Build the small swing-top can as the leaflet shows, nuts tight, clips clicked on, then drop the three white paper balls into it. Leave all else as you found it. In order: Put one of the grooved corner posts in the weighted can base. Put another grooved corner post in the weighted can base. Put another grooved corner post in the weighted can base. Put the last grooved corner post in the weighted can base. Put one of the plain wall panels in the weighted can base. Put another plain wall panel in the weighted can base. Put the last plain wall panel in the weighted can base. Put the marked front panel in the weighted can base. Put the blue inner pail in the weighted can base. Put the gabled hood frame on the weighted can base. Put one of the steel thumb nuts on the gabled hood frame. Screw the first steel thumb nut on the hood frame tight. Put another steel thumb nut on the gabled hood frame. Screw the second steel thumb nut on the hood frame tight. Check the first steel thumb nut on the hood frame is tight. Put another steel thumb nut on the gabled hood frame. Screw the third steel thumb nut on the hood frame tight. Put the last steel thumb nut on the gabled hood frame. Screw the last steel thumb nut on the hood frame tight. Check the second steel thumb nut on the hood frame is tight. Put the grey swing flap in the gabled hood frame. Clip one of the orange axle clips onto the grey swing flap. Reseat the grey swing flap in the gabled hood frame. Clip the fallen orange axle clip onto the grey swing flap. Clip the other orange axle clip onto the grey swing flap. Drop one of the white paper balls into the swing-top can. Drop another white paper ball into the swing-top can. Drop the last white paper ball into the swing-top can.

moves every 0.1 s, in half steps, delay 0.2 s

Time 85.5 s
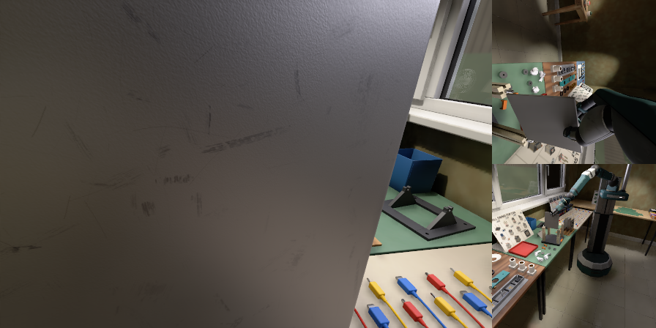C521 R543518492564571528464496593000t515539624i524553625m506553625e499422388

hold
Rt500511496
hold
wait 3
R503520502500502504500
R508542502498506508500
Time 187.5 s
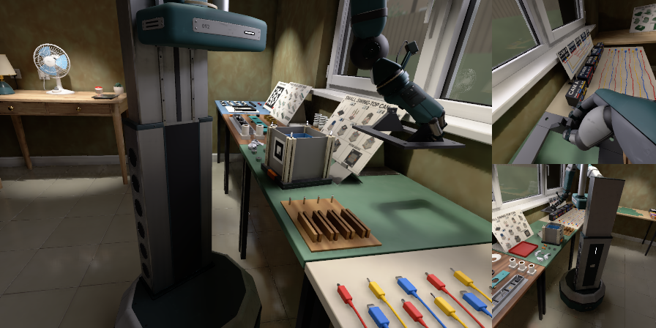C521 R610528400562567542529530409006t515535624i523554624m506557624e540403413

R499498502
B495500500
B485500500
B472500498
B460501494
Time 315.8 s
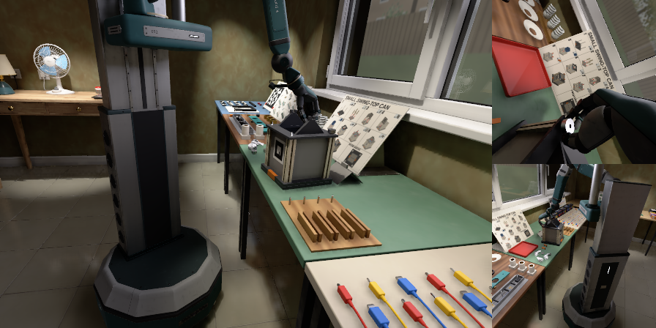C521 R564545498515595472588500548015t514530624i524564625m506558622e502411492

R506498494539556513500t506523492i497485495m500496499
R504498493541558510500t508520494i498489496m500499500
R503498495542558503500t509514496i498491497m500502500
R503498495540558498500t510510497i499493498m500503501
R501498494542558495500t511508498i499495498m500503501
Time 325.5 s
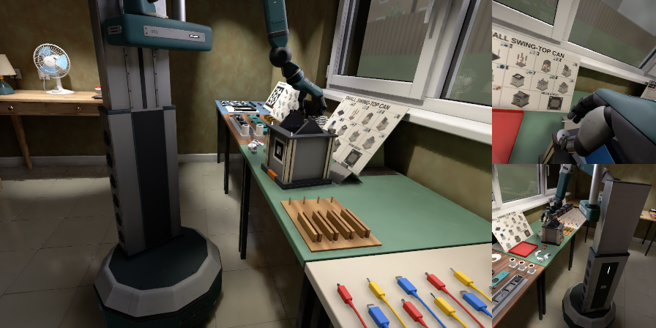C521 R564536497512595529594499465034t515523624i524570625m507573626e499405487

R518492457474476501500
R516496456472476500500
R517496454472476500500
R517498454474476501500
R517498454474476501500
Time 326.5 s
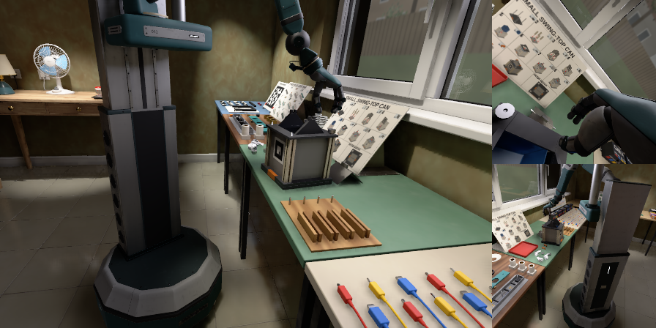C521 R572530474506599488600494507033t515523624i524570625m507571626e498402478

R509534468483484502500
R507536481490490501500
R502530492
R498518499
hold
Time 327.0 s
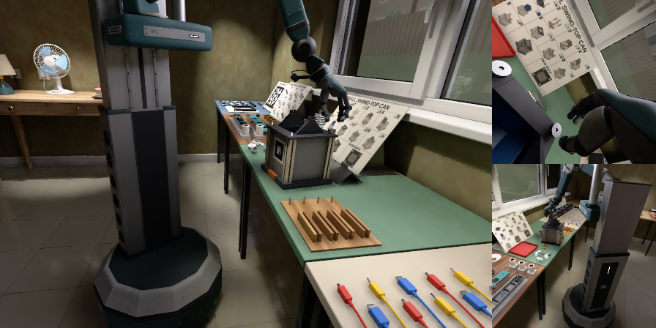C521 R576536463508595470597500526033t515523624i524570625m507571626e501409474

hold
hold
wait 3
R502508501
R503516502500498500500
R503522502
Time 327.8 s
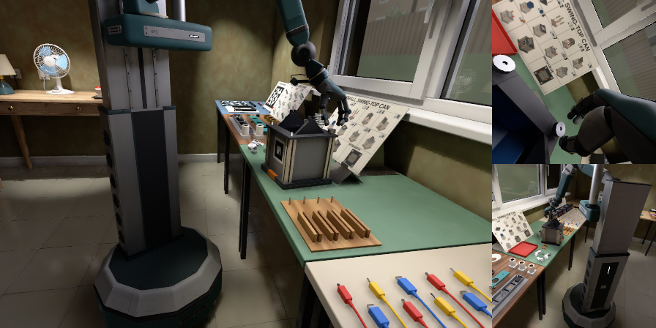C521 R576538463508595469597500526033t515523624i524570625m507571626e502411474

R502522501
R500520500
R498516499t500505500i500495500m500494500
Rt500499500
R500504500i500495500m500494500
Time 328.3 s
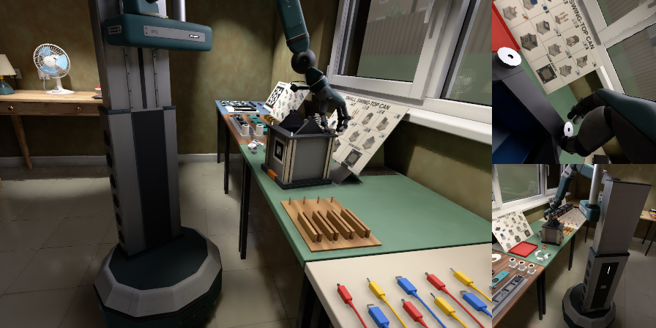C521 R577544463508595469596500527033t515523624i524570625m507571626e503415474

Ri500495500m500495500
R500500500500500500500t500506499i500498499m500498499
Rt501519496i499493498m499493497
Rt503532490i498488496m499487494
Rt504538484i498484494m499484492
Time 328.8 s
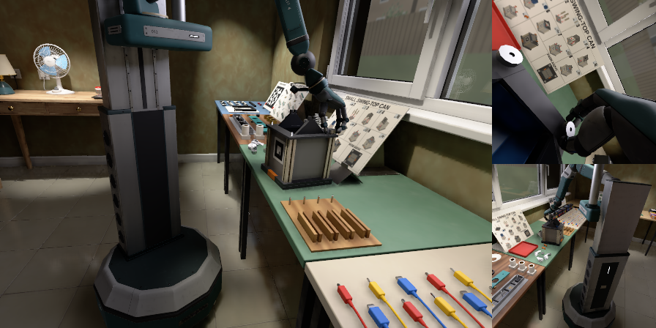C521 R577545463508595469596500527024t515524624i524563625m507563625e504416474

R503498499503504499500
R505498496520524502500t504537484i497483494m499485493
R507498495535544504500t503534486i497484494
R507498492542554503500t503530488i497486495m499487494
R505498491542558499500t505527490i498489496m500491496
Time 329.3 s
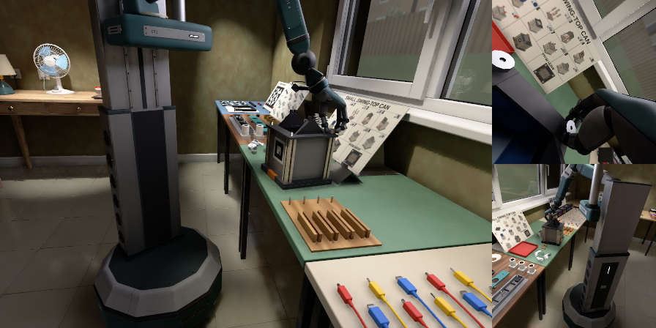C521 R576545463505597474598500519017t515528624i524561624m506560624e504416473

R502498492541558494500t506522493i498492497m500493497
R502498492541558489500t507519495i498494498m500495499
R500500493540558484500t507516496i498495498m500496499
R499500495539552481500t507515496i499495498
R500500496524532486500t508514496m500497499
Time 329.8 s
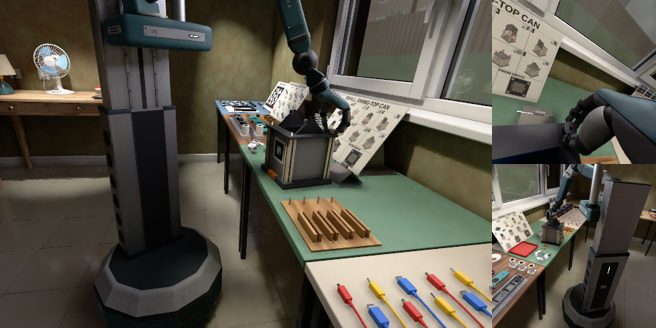C521 R576545463504599511594500467017t511528624i524560625m506560624e503416470

Rt509516496m500496498
R503502499503504499500t509518495i499494498m500495498
Rt510521494i498492498m500493498
Rt510523493i498491497m500493498
Rt508518495i499493498m500494498
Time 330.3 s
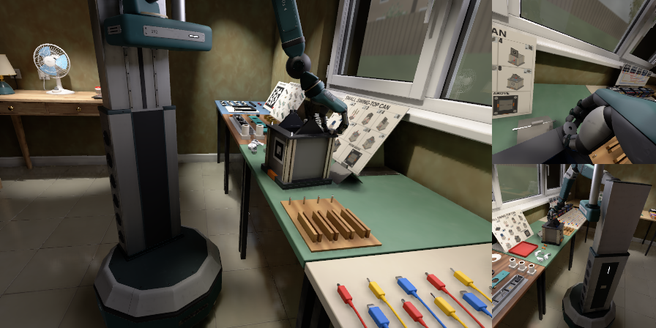C521 R576545462518595526583500445018t511527624i524560624m506560624e503417469

Rt503506499i500498499m500498499
Rt500499500i500501500m500501500
Rt500497500i500504500m500504500
Rt501495500i500506500m500506500
R502500501t503495500i500508500m500510501
Rt505496501
Rt505498501i500504501
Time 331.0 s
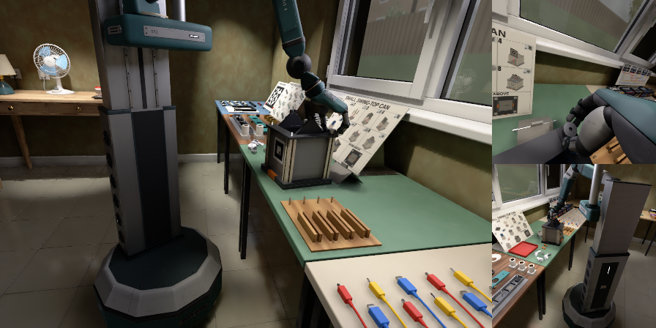C521 R577545463518595527583500444026t510523624i523565625m506564624e503417469

R500500500496494500500t503501501i500502501m500502501
R501498503475470504500t501502500
R501498505454442508500i500501500
R502500508443430511500
R500500507443428511500t499501500
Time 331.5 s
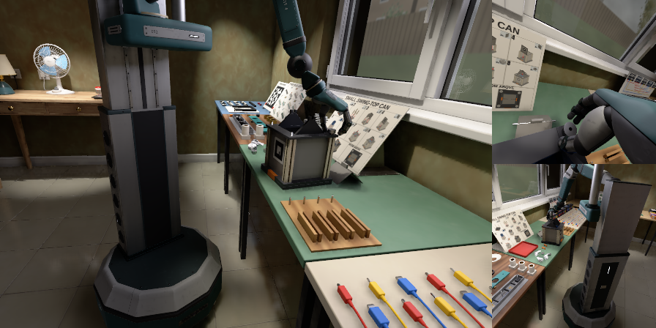C521 R577545463513598516591495458034t516522625i523570626m506571625e503417470

R499502509442428508500
R498504508447432508500t499505500i500495500m500495500
R497502505466458506500t499499500
R499502502487484502500i500495500m500495500
R500500500i500495500m500495500
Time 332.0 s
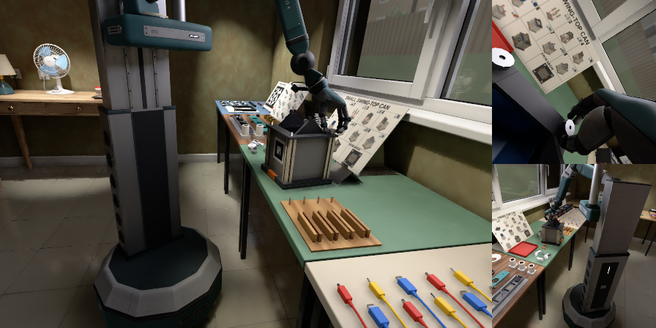C521 R576545463508595471597499524029t515525624i524569625m506569625e503416473

Rt500501500i500498500m500498500
Rt501511498i500496499m500496499
Rt502525493i499490497m500491496
Rt504536486i498483494m499485493
R500498500504504500500t504536484i497482493m499486493
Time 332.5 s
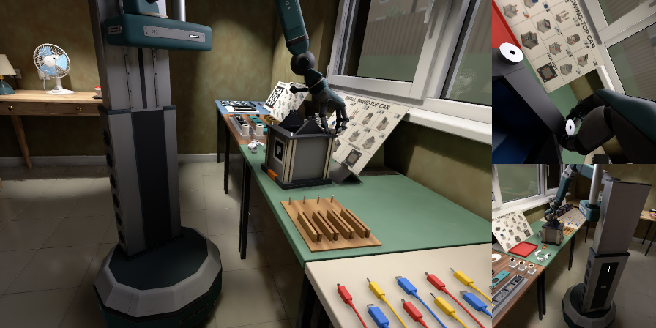C521 R576545463509595469596500527023t515525624i524564625m506564625e504416473

R504498498520524502500t505534485i497480492m499487494
R506498494536546505500t505531487i497481493m500488495
R504496493542556503500t506528489i497484494m500490496
R502498492542558499500t507524491i497488496m500493497
R501498494541558494500t508519494i497491497m500496498
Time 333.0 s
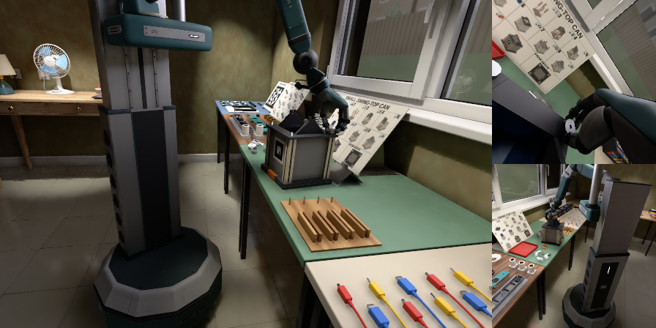C521 R576545462502598481600500509015t512530623i525562625m506559623e503416472

R500498493539558488500t510515496i498492498m500498500
R500500493540558484500t511512497i498494498m500499500
R499500495539554481500t512510498m500499500
R500500496524534486500t512509498i499494498m499500500
Ri499493498
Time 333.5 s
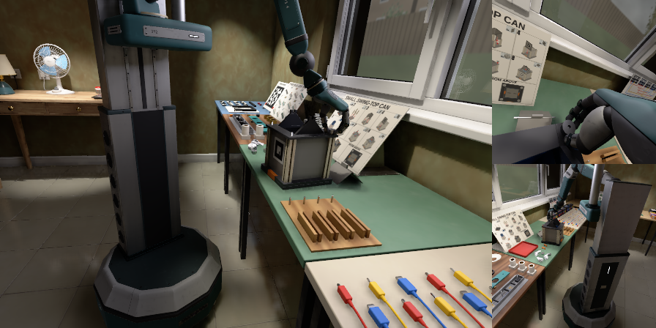C521 R576545462512597521588500452015t509530623i524563625m506559624e503416469

Rt514513497i499491498m500498500
Rt514515496i498490497m500498499
Rt511511498i499493498
Rt503504499i499498499m499500500
Rt499499500i500501500m500502501
Rt500496500i500504500m500505501
Rt501495500i500506500m500506500
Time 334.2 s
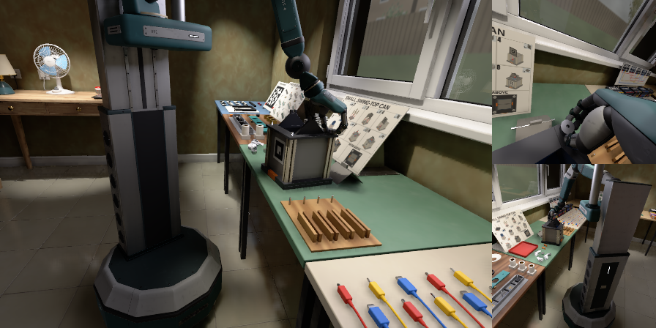C521 R576545462518595526583500444014t509531623i524562625m505558623e503417469

Rt506493501i500507500m500511501
Rt509493501m501509501
Rt510493502
R500500500497496501500t506497501m501502501
R502498504476470505500t501501501m500501501
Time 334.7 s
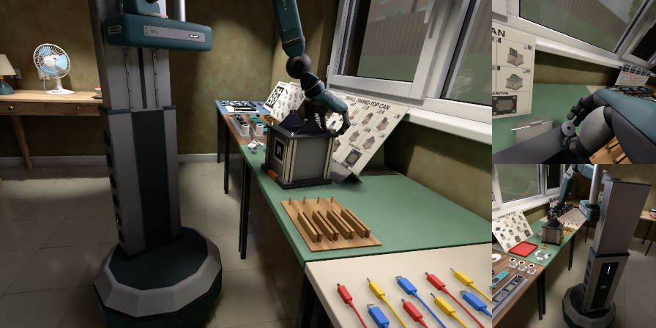C521 R576545462518595526583500444030t511523623i524570625m506568624e503417469

R503498506454442508500t499503500
R504498509444430509500t498503500
R503500511443428511500
R501502510441426510500t498500500
R499504509445430507500i500495500m500495500
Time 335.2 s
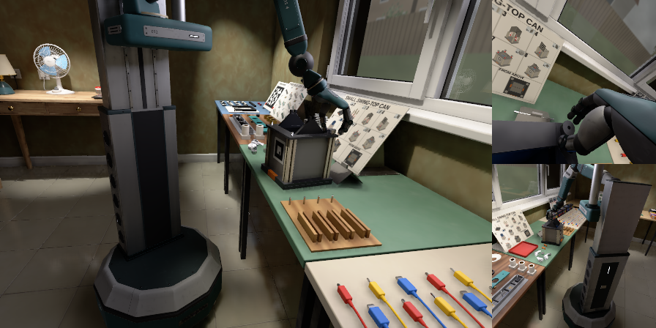C521 R576545462508600502597493478032t517523624i524570625m506571625e503416471

R499502506466458506500
R499500502489486503500i500495500m500495500
R500500500i500495500m500495500
Rt500506499i500498499m500498499
Rt502518496i499492498m500493497
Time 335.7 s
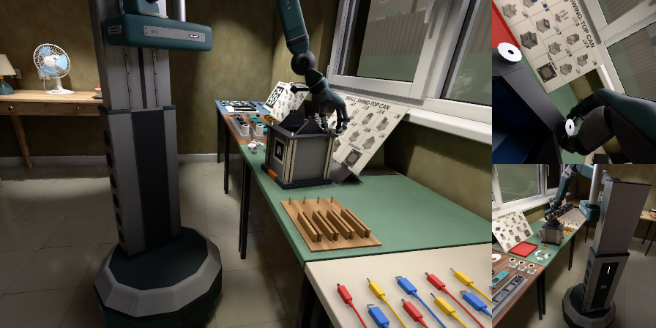C521 R577545462508595469596500526027t515524624i524566625m506566625e504416473

Rt503531489i498486495m499488494
Rt504537484i497482493m499484493
R502498501503504499500t504534485i497481493m499489495
R504498498520524502500i497480492m500490495
R506496494535544504500t504531487i498481493m500491496
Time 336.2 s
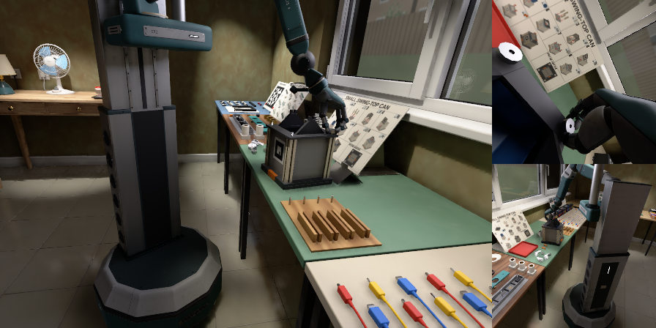C521 R576545462508595469597500526016t515530623i524564625m506558622e504416473

R504496493540554502500t504527489i498483494m501493497
R504496493542558499500t506523492i498487496m500495498
R502498492541558494500t507519494i497490497m500497499
R500498493541558489500t509515496i498493498m500498500
R499498495541558485500t510511497i498494498m500501500
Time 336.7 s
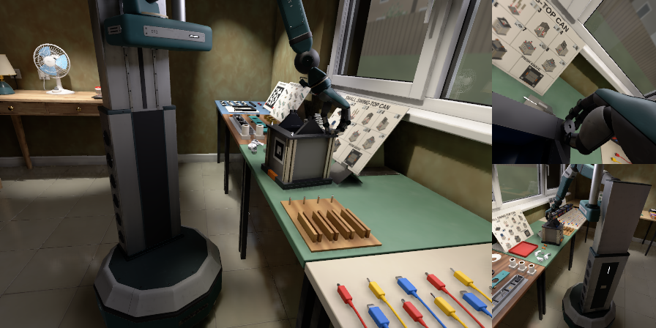C521 R576545462500600493600500493014t511530623i525561625m506558622e503416471

R499500495539554481500t512508499i498495499m501501501
R500500496524534486500t513507499
Rt513508498i498492497
Rt513510498m500498500
Rt513510498m499499500
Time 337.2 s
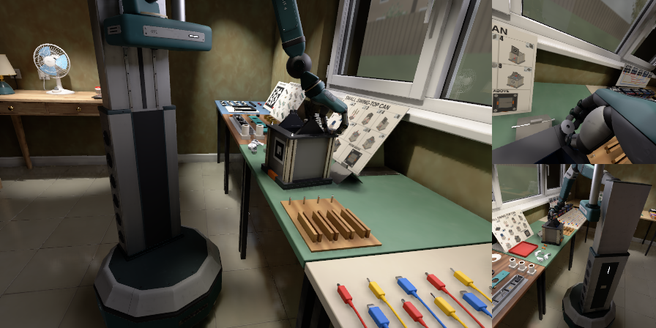C521 R576545462517595526583500445014t509531623i523562626m506558623e503417469

Rt510508499i500495499
Rt503503500i500498500m500501500
Rt500499500i500501500m501502500
Rt500497500i499503500m501504500
Rt501495500i500505500m500506500
Rt506492501i500508500m500510501
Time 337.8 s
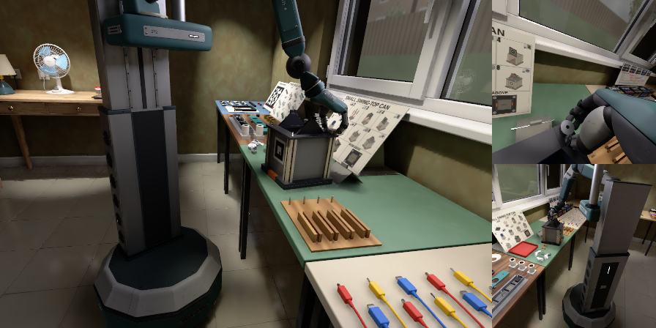C521 R576545462518595526583500444015t508530623i523562625m506558623e503417469

Rt509492501i501506500m500509502
Rt510492502
Rt507496501m500503501
Rt501501500
Rt499503500m500501500
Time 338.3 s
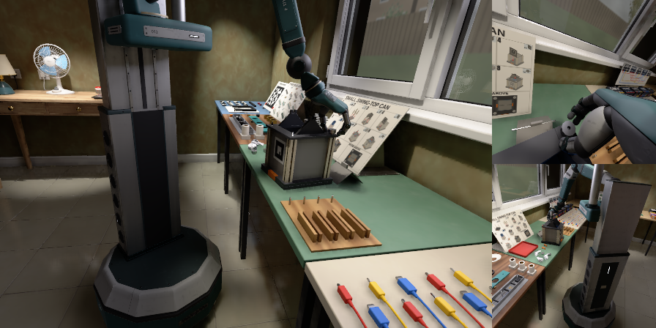C521 R576545462518595526583500444035t516520624i524570625m507569625e503417469

Rt498503500
hold
R500496500
R500486500
R498470499t500498500i500502500m500503500
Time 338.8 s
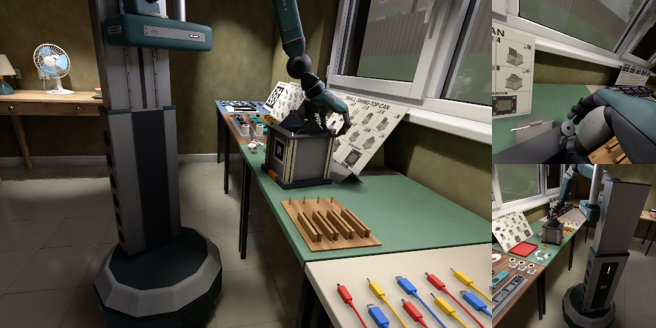C521 R576545462518595526583500444033t515522624i524570625m507570625e503417469

R498450499
R497436505500498500500i500502500
R484440528497492501500
R472454553495484501500
R461474575494478503500
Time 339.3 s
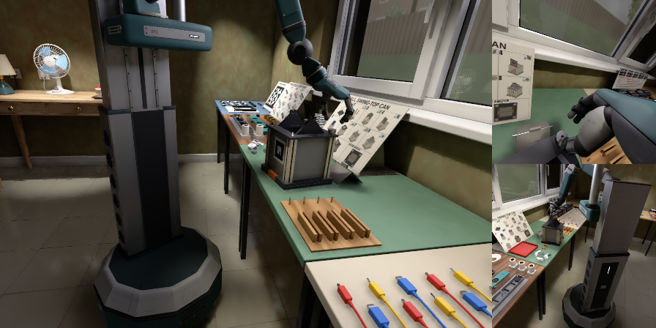C521 R576533463518595526584499445037t515521624i524572625m507573625e500408469

R455492590491472504500
R450500594491470504500
R450500594491470504500
R449500593491468504500
R446500593491468504500
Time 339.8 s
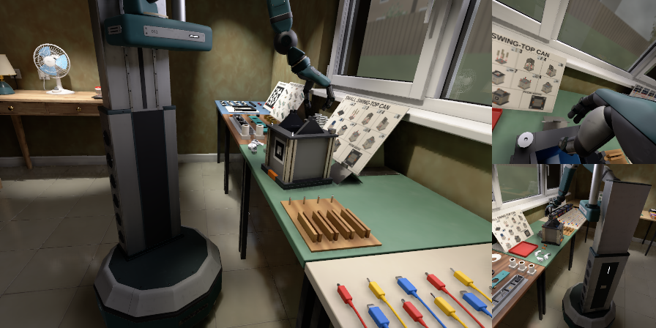C521 R564528484510597521594498466037t515521624i524573625m507573625e496398479

R441500590490468501500
R436500586490468501500
R431500583490468501500
R429500579490466501500
R426500575490466501500
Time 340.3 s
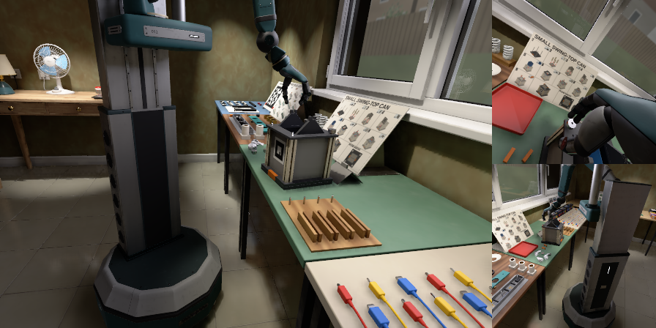C521 R549528504503599514600498493037t515521624i524573625m507573625e492393492

R424502572490466501500
R424508567490466501500
R426518564491468499500
R436538555493472500500
R449558544494476499500
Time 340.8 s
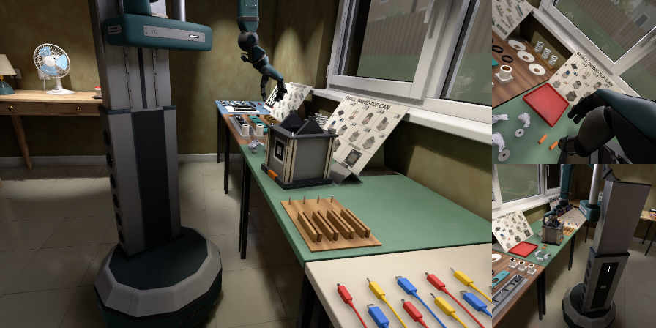C521 R529529523500600504597499525037t515521624i524573625m507573625e487390505

R466574531496484500500
R483580518498492499500
R492584509500498500500
R496586502
R497584501500500500500
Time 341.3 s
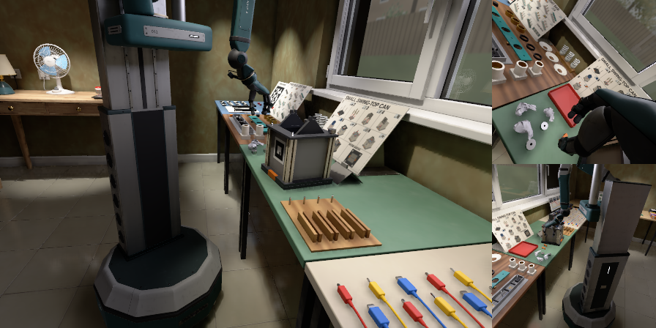C521 R518548532501600499590500543037t515520624i524573625m507573625e492404516

R500584500
R500584500
R500582500
R498566499
R498546499
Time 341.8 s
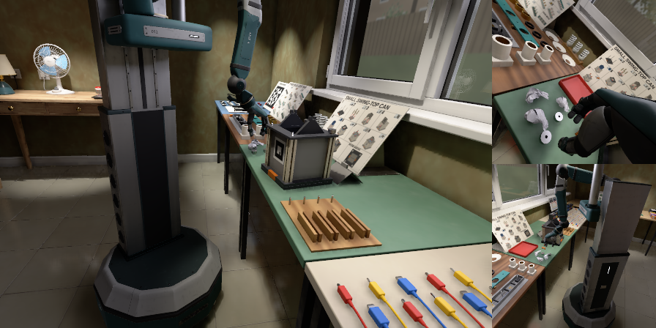C521 R518569533500600499590500544037t515520624i524573625m507573625e499428520

R500524500
hold
hold
hold
hold
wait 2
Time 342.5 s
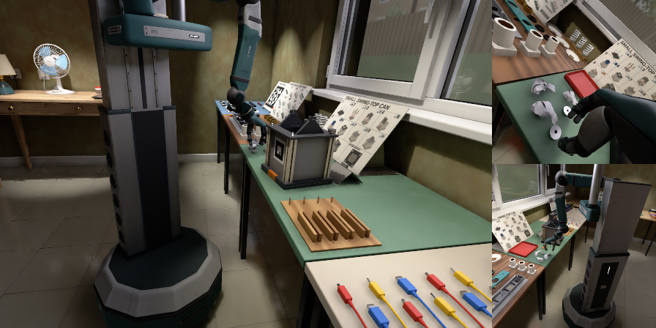C521 R517580533500600499590500544037t515520624i524573625m507573625e500439521

R497526505
R494550510502500501500
R495552509
R498540503
R497522501
hold
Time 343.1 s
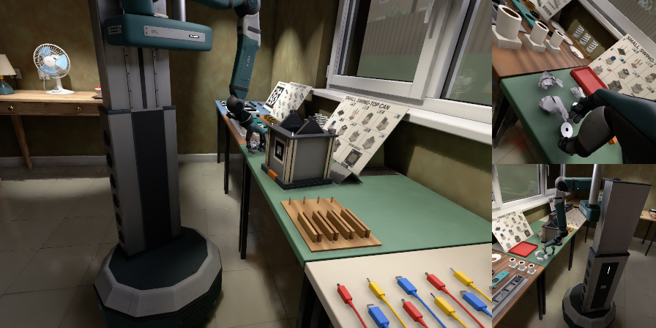C521 R517589534500600500590500544037t515520624i524573625m507573625e500447522

R500502500
Rt500506500i500495500m500495500
Rt501505500i500499500m500499500
R500502500t501516497i499493499m500494499
Rt502527492i499488497m499489496
Rt503529491i499487497m499487496
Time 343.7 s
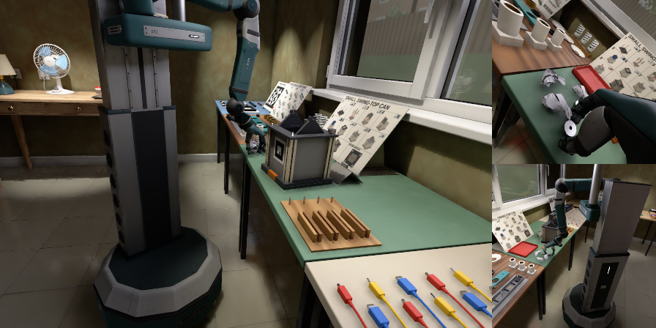C521 R517590534500600500590500544035t515521625i524571625m507571625e500450522

Ri499487496m499489496
Ri498486496m500491497
Rt503520492i498485496m500490497
Rt502521492i498485496
R499498497i498485496
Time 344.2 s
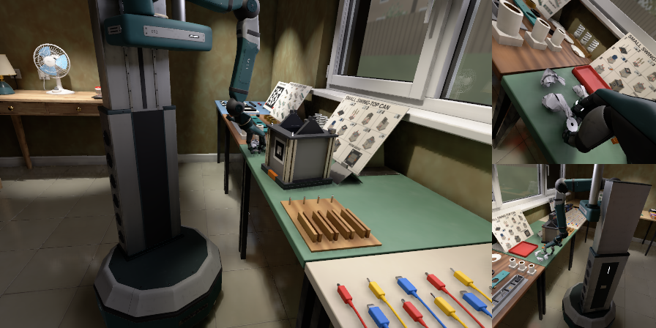C521 R517591534500600500590500544017t515534623i524567625m505565623e499450522

R502486489500502500500
R504468481500504500500
R503448483500504500500
R501434491
R499418497
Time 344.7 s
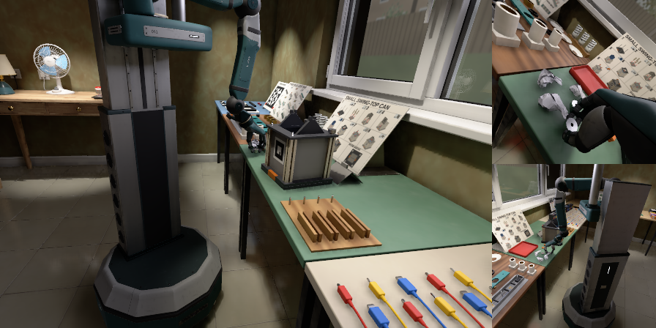C521 R517589533500600500590500543017t515533623i525566625m506564624e500447520

R501406498
R501402498
R500402500t504522491i497485495
R499402502
R500402500
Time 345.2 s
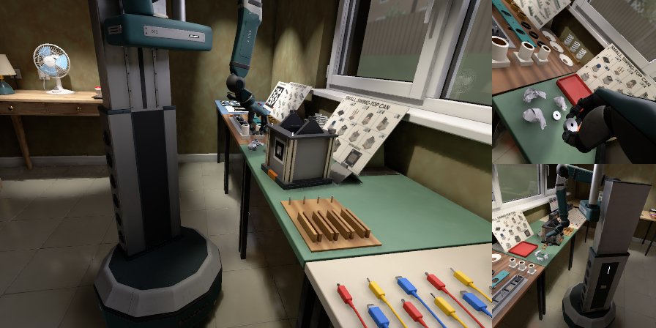C521 R517567531500600500591500541017t515533623i525566625m506564624e499424519

R503404495500502500500
R509406484500506500500
R519418463500512500500
R531434439499518502500
R540458419499524502500
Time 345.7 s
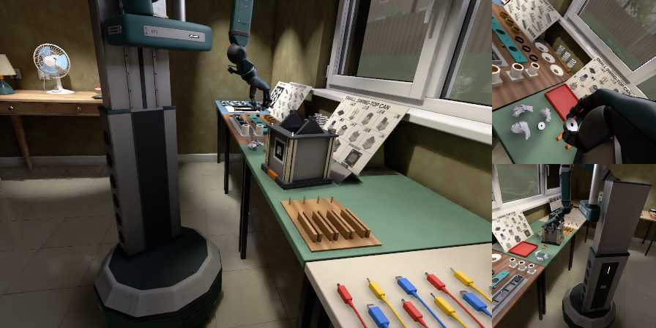C521 R518538530501600500592499540017t516533623i525566625m506564624e490397513

R544480408500526500500
R546494400500528500500
R544500396500528500500
R539502393498528499500
R533500392498526499500
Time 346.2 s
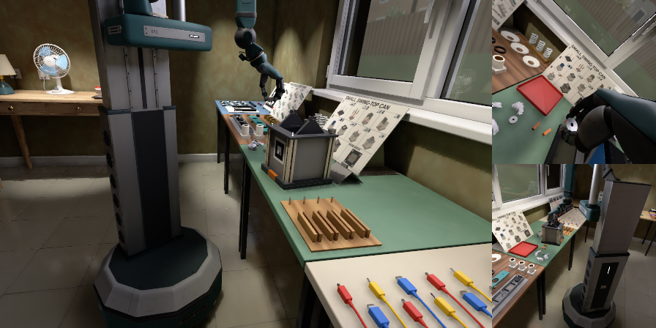C521 R527528511500600500598500521017t516533623i525566625m506564624e487388497

R525500390498526499500
R521500387498528499500
R516500384500528500500
R511502386500526500500
R508504387498524499500
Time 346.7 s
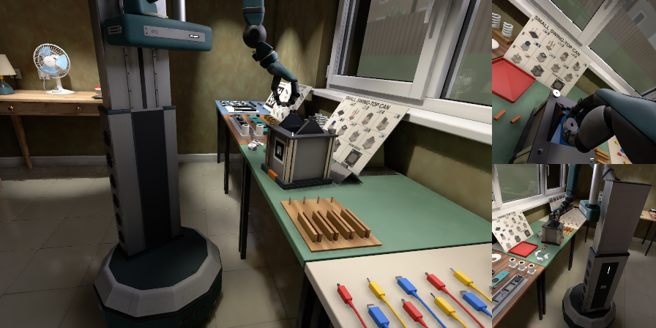C521 R536528481500600500600500493017t516533623i525566625m505564624e489389480

R508508391498524499500
R505526420500518500500
R503544451498510499500
R501552475
R499550490
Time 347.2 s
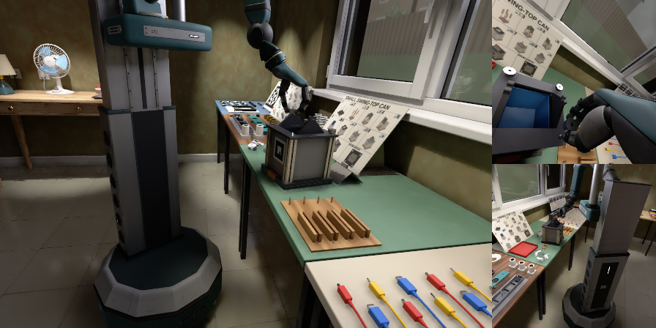C521 R539530454500600501596500471017t516533623i525566625m505564624e489392465

R499530497500500500500i496484495m501491497
hold
R498500499
hold
hold
